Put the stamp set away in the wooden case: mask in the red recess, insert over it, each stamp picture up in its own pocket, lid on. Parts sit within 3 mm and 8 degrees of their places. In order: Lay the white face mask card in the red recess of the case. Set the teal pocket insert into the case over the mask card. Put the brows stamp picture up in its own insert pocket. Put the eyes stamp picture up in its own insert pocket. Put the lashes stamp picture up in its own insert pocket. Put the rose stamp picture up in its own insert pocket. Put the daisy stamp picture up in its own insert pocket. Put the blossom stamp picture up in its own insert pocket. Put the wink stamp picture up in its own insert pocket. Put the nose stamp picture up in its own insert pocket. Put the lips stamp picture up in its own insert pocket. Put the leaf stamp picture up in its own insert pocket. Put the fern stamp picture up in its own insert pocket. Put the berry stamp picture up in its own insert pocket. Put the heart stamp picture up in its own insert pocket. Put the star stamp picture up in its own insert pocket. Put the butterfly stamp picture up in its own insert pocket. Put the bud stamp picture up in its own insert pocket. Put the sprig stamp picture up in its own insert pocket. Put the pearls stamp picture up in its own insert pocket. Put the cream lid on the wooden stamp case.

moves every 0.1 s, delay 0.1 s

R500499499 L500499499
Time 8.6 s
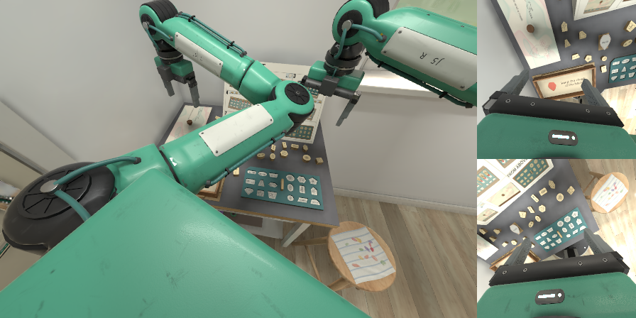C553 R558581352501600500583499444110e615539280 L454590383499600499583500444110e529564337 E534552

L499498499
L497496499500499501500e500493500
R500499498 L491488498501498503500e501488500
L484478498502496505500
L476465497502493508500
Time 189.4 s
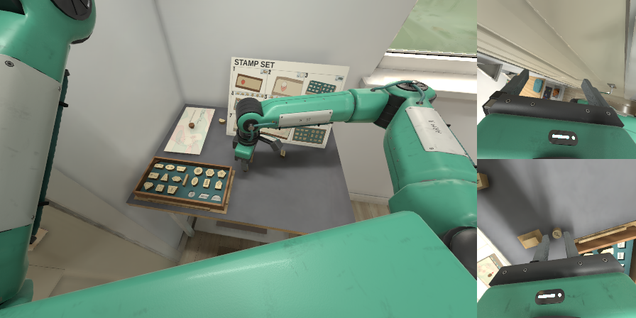C553 R509629344500600500467500406030e601567343 L417448262434552445500573569110e448509310 E488552

hold
R499499499
hold
R499499499
R498499499
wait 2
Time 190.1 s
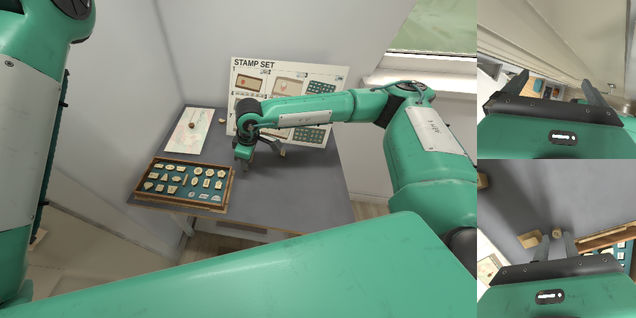C553 R508629344500600500467500406030e601567343 L417448262434552445500573569110e448509310 E488552

R499503498
R498507498
R499511498
R499511499
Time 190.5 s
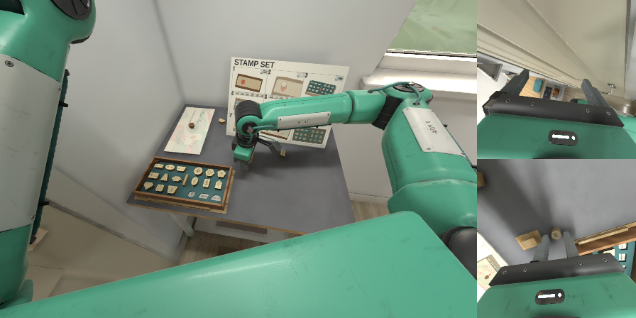C553 R508632344500600500467500406030e600568343 L417448262434552445500573569110e448509310 E488552

R500508499
R500504499500500500485
hold
hold
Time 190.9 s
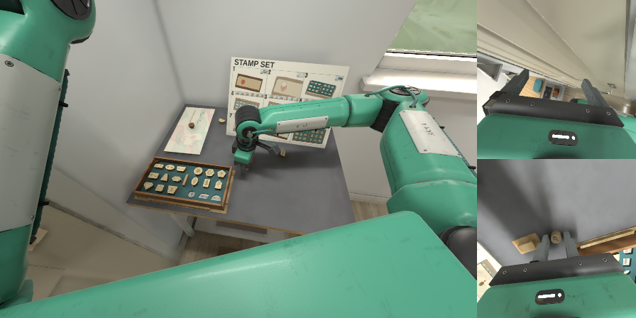C553 R508635344500600500467500406020e600570343 L417448262434552445500573569110e448509310 E488552

R499499499
R499498499
R499494499501500500494
R499488499501499500500
R496476497500497500500
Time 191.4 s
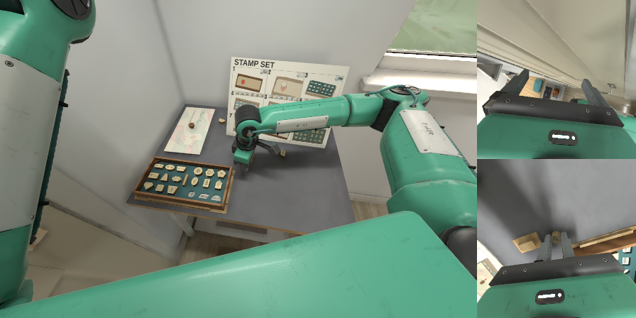C553 R508633344500600500467500405019e600569343 L417448262434552445500573569110e448509310 E488552

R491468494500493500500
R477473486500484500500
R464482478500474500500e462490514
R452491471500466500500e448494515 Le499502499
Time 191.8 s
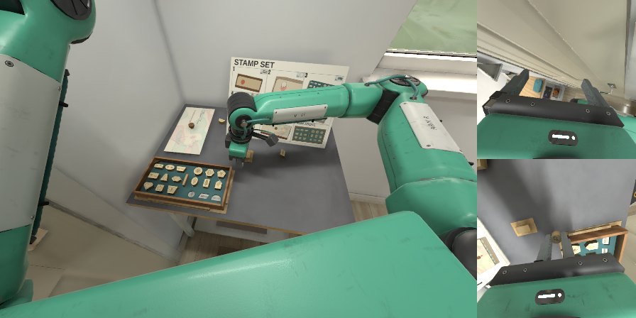C553 R499621339500600500490500401019e591562347 L417446262434552446500572569110e448508310 E488552

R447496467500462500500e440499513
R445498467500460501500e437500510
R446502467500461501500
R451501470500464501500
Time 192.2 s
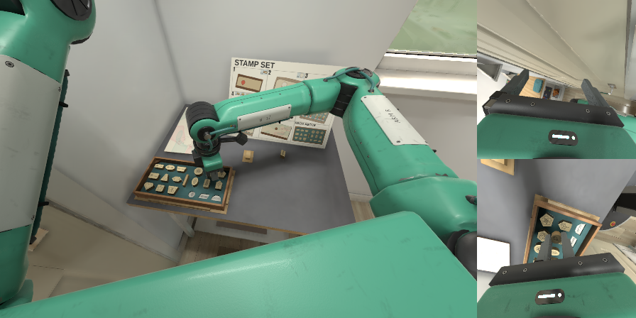C553 R476621325500600500547500412020e564562351 L417446262434552446500573569110e448507310 E488552

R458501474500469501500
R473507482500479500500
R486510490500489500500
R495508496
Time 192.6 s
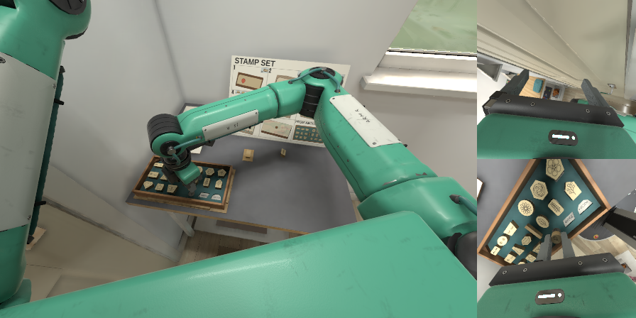C553 R463623318501600500573499432020e549563351 L417446262434552446500572569110e449507310 E488552

R500504499
R501501500
hold
hold
hold
